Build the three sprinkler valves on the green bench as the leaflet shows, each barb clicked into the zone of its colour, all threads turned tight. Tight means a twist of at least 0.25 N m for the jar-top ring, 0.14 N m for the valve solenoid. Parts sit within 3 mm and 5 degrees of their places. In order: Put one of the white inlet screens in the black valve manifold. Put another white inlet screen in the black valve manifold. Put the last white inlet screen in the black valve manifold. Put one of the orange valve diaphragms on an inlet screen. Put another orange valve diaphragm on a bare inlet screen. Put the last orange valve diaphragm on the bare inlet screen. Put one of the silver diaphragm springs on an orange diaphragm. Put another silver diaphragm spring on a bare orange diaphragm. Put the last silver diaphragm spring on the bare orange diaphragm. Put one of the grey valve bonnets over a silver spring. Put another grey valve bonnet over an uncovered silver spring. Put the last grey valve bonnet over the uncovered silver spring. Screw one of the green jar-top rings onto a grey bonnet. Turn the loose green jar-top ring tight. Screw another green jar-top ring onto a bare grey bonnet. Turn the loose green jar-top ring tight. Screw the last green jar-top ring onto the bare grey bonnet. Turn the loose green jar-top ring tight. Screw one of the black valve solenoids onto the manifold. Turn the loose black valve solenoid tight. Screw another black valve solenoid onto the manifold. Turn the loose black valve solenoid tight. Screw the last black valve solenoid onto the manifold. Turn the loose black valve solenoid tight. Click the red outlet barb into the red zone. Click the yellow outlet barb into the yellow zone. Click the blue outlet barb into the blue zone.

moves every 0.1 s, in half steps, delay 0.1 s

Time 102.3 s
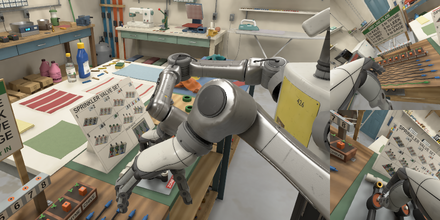C527 R487662454500600500420500560003t516537634i517564636m507549568r489547560e520590522 L498599343500600500600500503104t509510633i525388635m507387635r489387631e583576282

R503502500501500501500t500513496
R503508500t500513496
R503512500t500513496
R503514503t500513496
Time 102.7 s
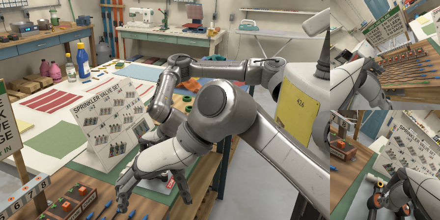C527 R487663453499600500420499560003t516536634i517564636m507549568r489547560e520591521 L498599343500600500600500503104t509510633i525388635m506387635r489387631e583576282

R503514503t500513496
R503512503t500513496
Rt500513496
Rt500513496
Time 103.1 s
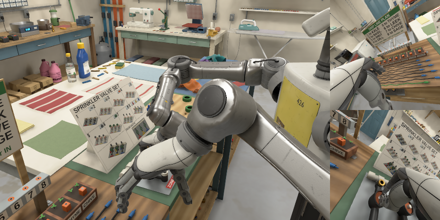C527 R488666453499600500420499560003t516536634i517564636m507549568r489547560e520592520 L498599343500600500600500503104t509510633i525388635m507387635r489387631e583576282

Rt500513496
Rt500513496
Rt500507498i501493498
Rt500501500i500499500
Rt500499500i500501500
hold
Rt500499500i500501500
hold
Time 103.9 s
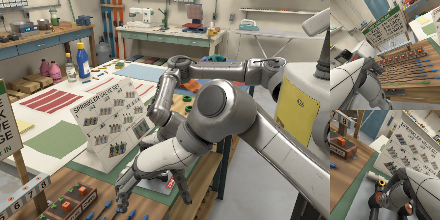C527 R488666453499600500420499560006t516534635i517565636m507549568r489547560e520593521 L498599343500600500600500503104t509510633i525388635m507387635r489387631e583576282

Rt499496499i499505499m500500501
Rt499494499i499507499m500501504r500498505
Rt499495500i499505500m500498507r500497507
Rt499495500i500504500m500496506r500498508
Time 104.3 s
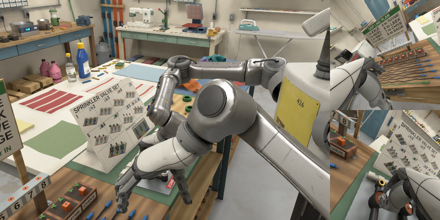C527 R488666453499600500420499560010t516532634i516568635m507549569r489546561e520593521 L498599343500600500600500503104t509510633i525388635m507387635r489387631e583576282

R501486501t500499500i500501500m499499506r500499506
R503464503t500501500m499500505r500500504
R505446520500502500500
R509442550499506499500i500499500
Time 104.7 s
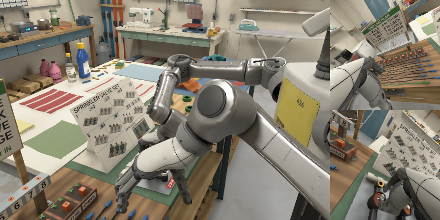C527 R487663453499600500420499560015t515529634i516572635m507547577r489544570e520590521 L498599343500600500600500503104t509510633i525388635m507387635r489387631e583576282

R512452580499510499500m500501502r500500501
R514470599500512500500
R515486607501514499500
R515496607501514499500
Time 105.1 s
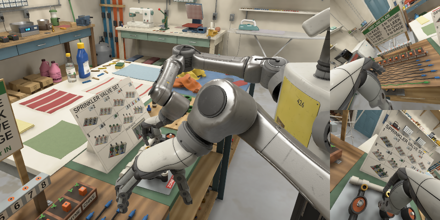C527 R490653469499600500424500565014t515530634i516572635m507547580r489544571e526583535 L498599343500600500600500503104t509510633i525388635m507387635r489387631e583576282

R515498607501514499500
R514498608501514499500
R515498609500514500500
R517498608500516500500
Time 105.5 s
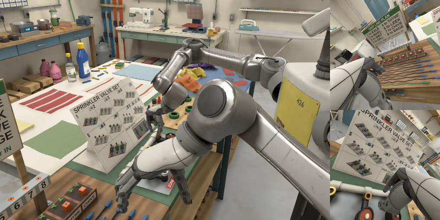C527 R493652495500600500432500574014t515530634i516572635m507547580r489544571e542578557 L498599343500600500600500503104t509510633i525388635m507387635r489387631e583576282

R515500607501516499500
R514498605501514499500
R515498607500514500500
R517498608501514501500
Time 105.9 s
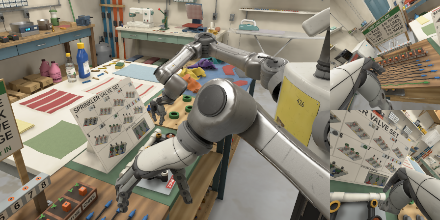C527 R495652516500600500440500580014t515530634i516572635m507547580r489544571e554576566 L498599344500600500600500503104t509510633i525388635m507387635r489387631e583576282

R517498608501514501500
R515498607500514500500
R515498607500514500500
R515498607501514501500
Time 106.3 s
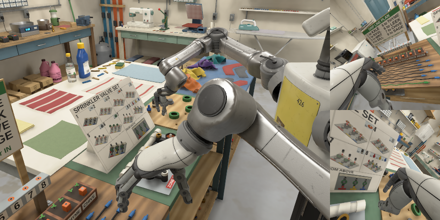C527 R498652540500600500449500586014t515530634i516572635m507547580r489544571e570572575 L498599344500600500600500503104t509510633i525388635m507387635r489387631e583576282

R515498607501514501500
R515500604500514500500
R514508602500514500500
R514518599503514500500
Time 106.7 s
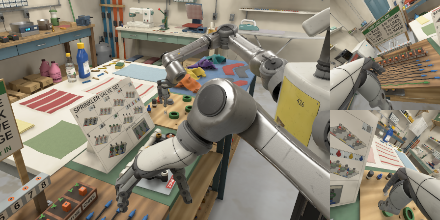C527 R501653564500600500459500591014t515530634i516572635m507547580r489544571e583569580 L498599344500600500600500503104t509510633i525388635m507387635r489387631e583576282

R513528584503512500500
R511540561501508501500
R506548538501506501500
R504550518
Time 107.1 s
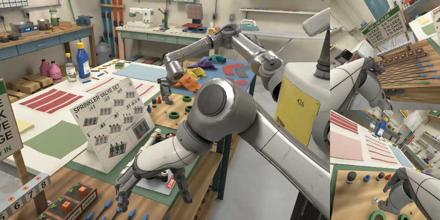C527 R504659582501600500467500594014t515530634i516572635m507547580r489544571e587569581 L498599344500600500600500503104t509510633i525388635m507387635r489387631e583576282

R504538504
R503516500
R501500499
hold
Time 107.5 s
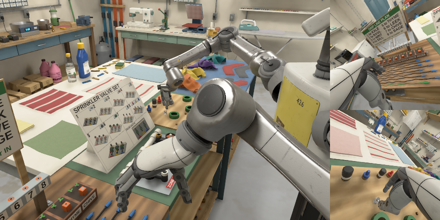C527 R504668585501600501468500595014t515530634i516572635m507547580r489544571e585573581 L498599344500600500600500503104t509510633i525388635m507387635r489387631e583576282

hold
hold
hold
R502498496
hold
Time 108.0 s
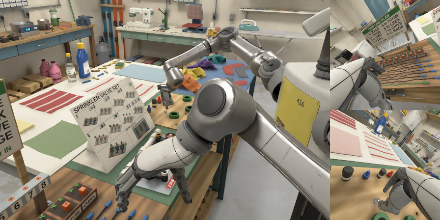C527 R504668585500600501468499595014t515530634i516572635m507547580r489544571e585573581 L498599344500600500600500503104t509510633i525388635m507387635r489387631e583576282

R502496496
hold
hold
R503516500499500501500e489502497
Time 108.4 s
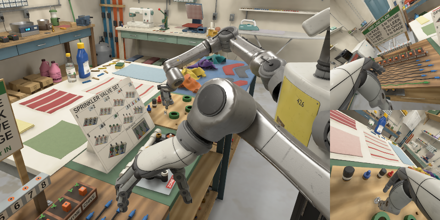C527 R504667584500600501468499595014t515530634i516572635m507547580r489544571e585573581 L498599344500600500600500503104t509510633i525388635m507387635r489387631e583576282

R504532502
R503536500
R503534497
R501520499
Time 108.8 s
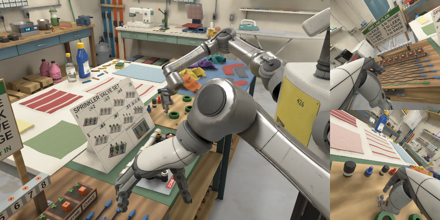C527 R504674585500600500468500595014t515530634i516572635m507547580r489544571e583574581 L498599344500600500600500503104t509510633i525388635m507387635r489387631e583576282

hold
R504498499
Rt500501500i500499500
Rt501504500i500496500
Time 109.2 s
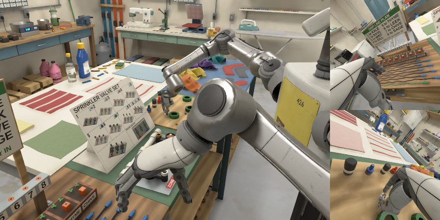C527 R504676585500600500468500595014t515530634i516572635m507547580r489544571e582576581 L498599344500600500600500503104t509510633i525388635m507387635r489387631e583576282

hold
Rt501504500i500496500
Rt500504500i500495500
hold
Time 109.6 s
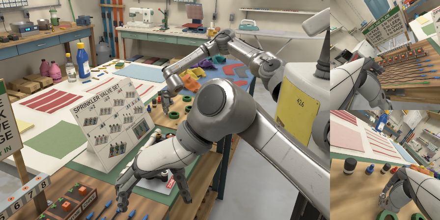C527 R504676585500600500468500595007t516534634i517568635m507547580r489544571e582576581 L498599344500600500600500503104t509510633i525388635m506387635r489387631e583576282

Rt500503500i500495500
Rt500501499i500498499
Rt500506498i501493498m500500498r500500498
Rt501511496i502489496m500500496r500500497
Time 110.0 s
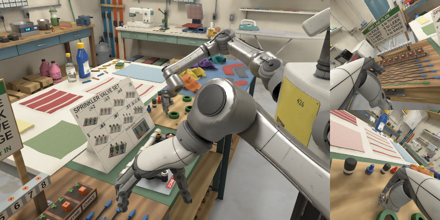C527 R504676585500600500468500595005t516535634i517565636m507548580r489544571e582576581 L498599344500600500600500503104t509510633i525388635m507387635r489387631e583576282

Rt501513496i502489496r500500497
Rt501513496i502489496m500500497r500500497
Rt501512497m500500497r500500497
Rt501512497m500500497r500500497
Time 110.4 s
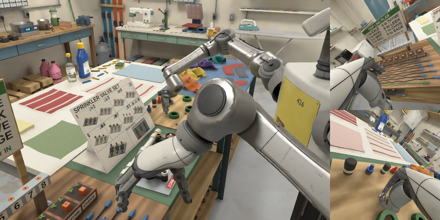C527 R504676585500600500468500595003t516536634i517564635m507548576r489544568e582576581 L498599344500600500600500503104t509510633i525388635m507387635r489387631e583576282

Rt501512497m500500497r500500497
R501494499t501512496m500500497r500501497
R500472497t501512496m500500497r500501497
R502444493t501512496m500500497r500501497
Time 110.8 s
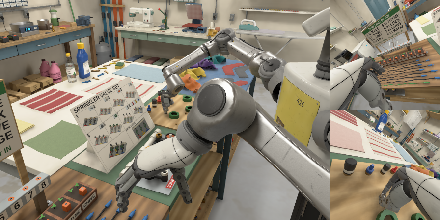C527 R504675584500600500468500595003t516536634i517564635m507548573r489544564e582576581 L498599344500600500600500503104t509510633i525388635m506387635r489387631e583576282

R502424476500496500500t501512496m500500497
R501416458500492500500t501512497m500500497r500501498
R498428433500488500500t501511497m500501497
R495448414499486499500
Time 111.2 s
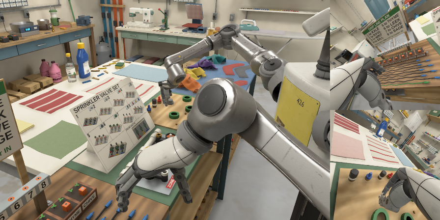C527 R504658576499600500463499593003t516536634i517564635m507548568r489546561e587569581 L498599344500600500600500503104t509510633i525388635m507387635r489387631e583576282

R496468402499484499500t501512496r500501500
R496486397500484500500
R494494395500482500500
R494496395499482499500
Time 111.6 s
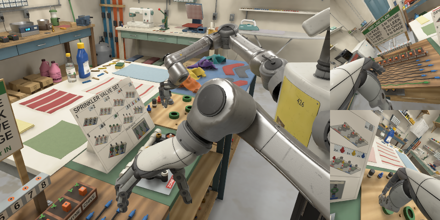C527 R503654556499600500453499588004t516537634i517564635m507549567r489546560e583569580 L498599344500600500600500503104t509510633i525388635m507387635r489387631e583576282

R497498395499484499500e438514478
R497500395500484500500e436512476
R496500397500482500500
R496500397499482499500
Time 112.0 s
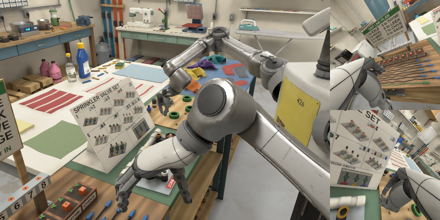C527 R501653533499600501442499581004t516537634i517564635m507549567r489547561e571572576 L498599344500600500600500503104t509510633i525388635m507387635r489387631e583576282

R496498397499482499500
R497498398500482500500
R499500397500482500500
R496500397500482500500
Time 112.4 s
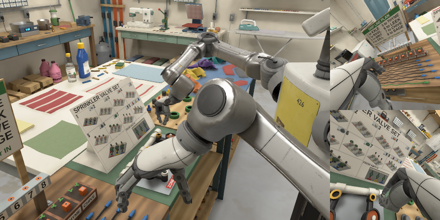C527 R500654511499600501431499573004t516537634i517564635m507549567r489547561e556576568 L498599344500600500600500503104t509510633i525388635m507387635r489387631e583576282

R496502397499484499500
R497506401499484499500
R498514416499484501500
R499522435499488501500
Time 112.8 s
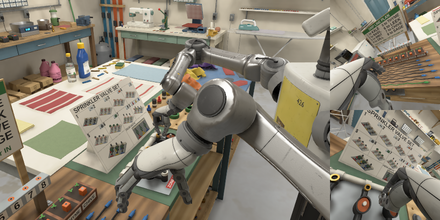C527 R499655488500600500423500563004t516537634i517564635m507549567r489547561e540581555 L498599344500600500600500503104t509510633i525388635m507387635r489387631e583576282

R501530463e471522467
R502534487e485516484
R501522499499498501500e496510496
Re499504501
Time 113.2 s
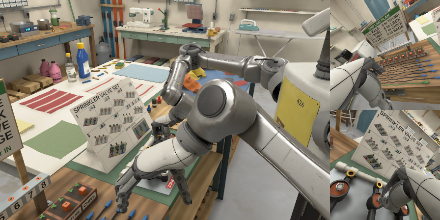C527 R499661481500600500420500560004t516537634i517564635m507549567r489547561e534586547 L498599343500600500600500503104t509510633i525388635m506387635r489387631e583576282

hold
hold
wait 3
R503500503
hold
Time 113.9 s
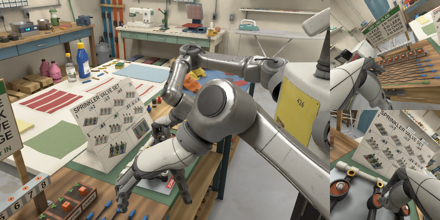C527 R499662481499600500420500560004t516537634i517564635m507549567r489547561e534586547 L498599344500600500600500503104t509510633i525388635m507387635r489387631e583576282

R503498503
hold
hold
R501502501
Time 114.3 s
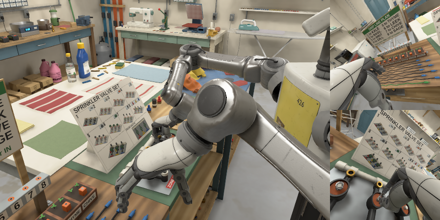C527 R499662481499600500420500560004t516537634i517564635m507549567r489547561e534586548 L498599344500600500600500503104t509510633i525388635m507387635r489387631e583576282

R500506500
R500510500
R501512501
R504514502
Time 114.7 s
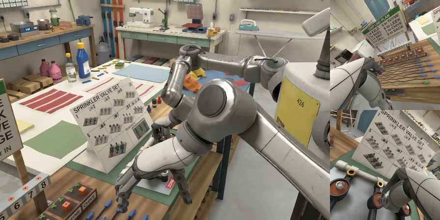C527 R499663481499600500420500560004t516537634i517564635m507549567r489547561e534587547 L498599344500600500600500503104t509510633i525388635m506387635r489387631e583576282

R504514502
R501508501
hold
hold
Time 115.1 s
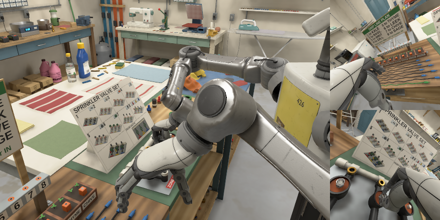C527 R499666481499600500420500560004t516537634i517564635m507549567r489547561e534589547 L498599344500600500600500503104t509510633i525388635m507387635r489387631e583576282

hold
Rt501506498i501494498
Rt500501500i500499500
Rt500499500i500501500
hold
Rt500499500i500501500
Rt500499500
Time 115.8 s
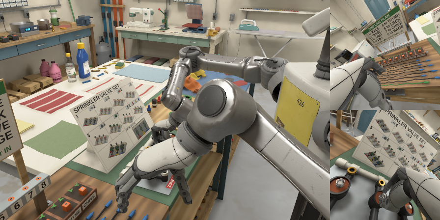C527 R499666481499600500420500560006t516535634i517566635m507549567r489547561e534589547 L498599344500600500600500503104t509510633i525388635m507387635r489387631e583576282

Rt499496500i499504500
Ri500504500
Rm500500502r500499503
Ri500502500m500497505r500498506
R501486501t500499500m500496507r500497507
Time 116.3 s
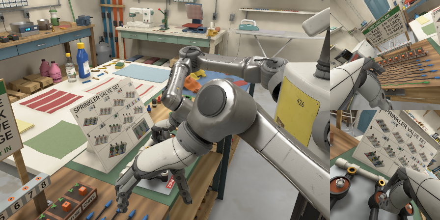C527 R499666481499600500420500560012t515531634i517570635m507549568r489546561e534589547 L498599344500600500600500503104t509510633i525388635m507387635r489387631e583576282

R503462503i499501500m500499505r500498507
R511446517500502500500t500499500m500500504
R524442543500506500500r500500503
R538452569500508500500m500500502
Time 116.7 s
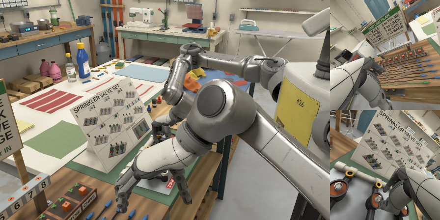C527 R499659483499600500420499560012t515530634i516572635m507546574r489543570e535584549 L498599343500600500600500503104t509510633i525388635m507387635r489387631e583576282

R544470588501510499500m500500502r500500501
R548486595500512497500m500500502
R550496596499512499500m500500502
R550498596500512500500m500500502
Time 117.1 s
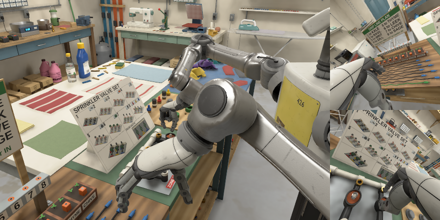C527 R508652500499600500425500566012t515530634i516572636m507546577r489543571e550577563 L498599344500600500600500503104t509510633i525388635m507387635r489387631e583576282

R550498596501512499500m500501502
R551498595501512499500
R551498595501512499500m500501502
R550498596500512500500
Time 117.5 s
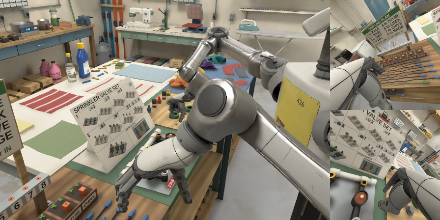C527 R519652521500600500431500572013t515530634i516572636m507546579r489543571e572571576 L498599344500600500600500503104t509510633i525388635m507387635r489387631e583576282

R550500596500512500500
R550498596501512499500
R548498595501512499500
R550498593500512500500
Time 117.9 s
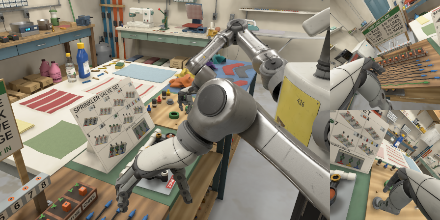C527 R529652543500600500438500578013t515530634i516572636m507547580r489543571e597562581 L498599344500600500600500503104t509510633i525388635m507387635r489387631e583576282

R550498593500512500500
R551498595500512500500
R550498596500512500500e575472484
R550498596501512501500
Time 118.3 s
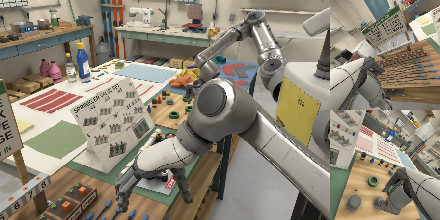C527 R541652567501600500446501584013t515530634i516572636m507547580r489543571e621552578 L498599344500600500600500503104t509510633i525388635m507387635r489387631e583576282

R550496593501512501500
R550498593500512500500
R550500593500512500500
R548508592503512500500e523490489
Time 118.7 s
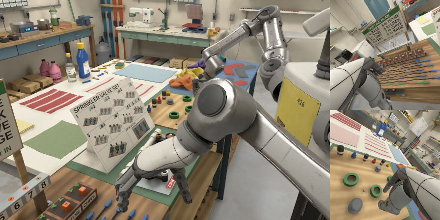C527 R552652588500600499454501589013t515530634i516572636m507547580r489543571e632546574 L498599344500600500600500503104t509510633i525388635m506387635r489387631e583576282

R547518588503512500500e513498496
R539530573500510500500
R530540555500508500500
R519548534
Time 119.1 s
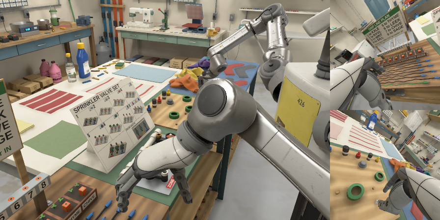C527 R561658606501600499461501592013t515530634i516572635m507547580r489543571e632547574 L498599344500600500600500503104t509510633i525388635m507387635r489387631e583576282

R511550517
R505536506503502500500
R501514499
hold
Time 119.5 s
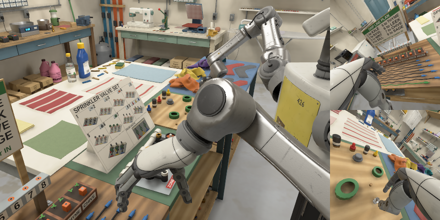C527 R563667610501600500462500593013t515530634i516572636m507547580r489543571e627550577 L498599344500600500600500503104t509510633i525388635m507387635r489387631e582576282

R503498497
hold
R503508497
R502524496499500501500
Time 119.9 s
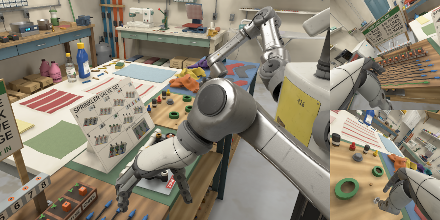C527 R563667609500600500463500593013t515530634i516572636m507547580r489543571e627550577 L498599344500600500600500503104t509510633i525388635m507387635r489387631e583576282

R502534496
R501538499
R501528499
R501510499
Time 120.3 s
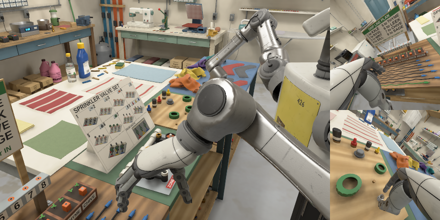C527 R563675609500600499463501593013t515530634i516572636m507547580r489543571e622553579 L498599344500600500600500503104t509510633i525388635m506387635r489387631e583576282

hold
hold
Rt500502500i500496500
Rt500504500i500495500
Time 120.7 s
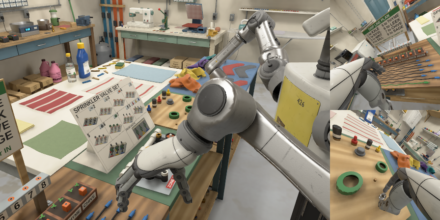C527 R563676609500600500463500593013t515530634i516572636m507547580r489543571e621554579 L498599344500600500600500503104t509510633i525388635m507387635r489387631e583576282

Ri500495500
Rt501503500i501494500
Rt501503500i501494500
Ri501494500
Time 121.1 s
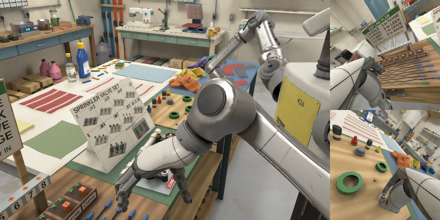C527 R563676609500600500463500593006t516534634i517566636m507547580r489543571e621554579 L498599344500600500600500503104t509510633i525388635m507387635r489387631e583576282

Rt500502500i500497499
Rt500507498i501493497m500500498r500500498
Rt501512496i502489495m500500496r500500497
Rt501513496i502489496r500500497
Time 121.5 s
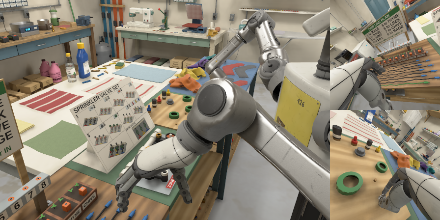C527 R563676609500600500463500593005t516534634i517563636m507547580r489543571e621554579 L498599344500600500600500503104t509510633i525388635m507387635r489387631e583576282

Rt501513496i502488496m500500496r500500497
Rt501512496m500500497r500500497
Rt501512496m500500497r500500497
Rt501512497m500500497r500501497
